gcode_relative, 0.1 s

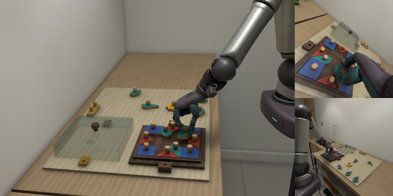R 496 142 80, 0 0 -100, 95 -32 0, 10, tips 15 33 124, 24 58 125, 6 57 125, -10 43 56, -22 42 51. Base. Camera 684 1126 626, -6 -92 -40, -100 8 -4

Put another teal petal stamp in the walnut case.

G91 G1 X0.0 Y0.0 Z0.0 A0.0 B0.0 C0.0 S0.0
